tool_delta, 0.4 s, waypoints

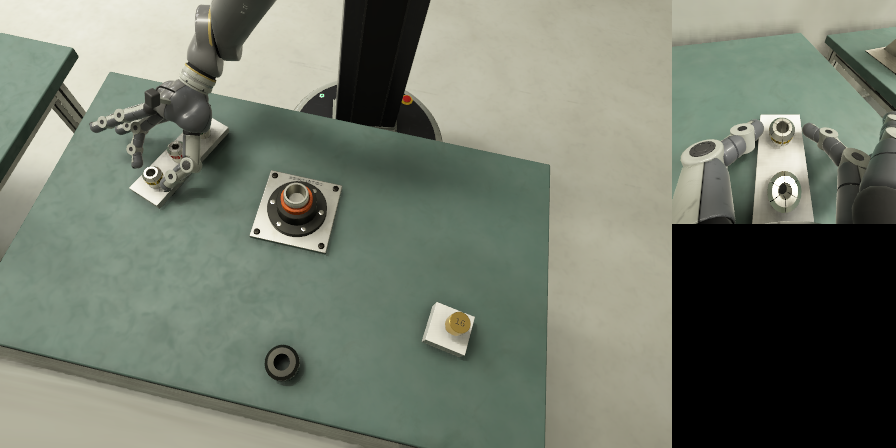R -313 714 419, -50 58 -64, -80 -4 59, 52, tips 0 -40 176, 30 124 157, 0 36 178, -30 125 157. Camera 765, 4 92 40, 100 -5 0

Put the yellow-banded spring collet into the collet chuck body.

R497500503500500500497t500502501i500500499m500499500r500500500
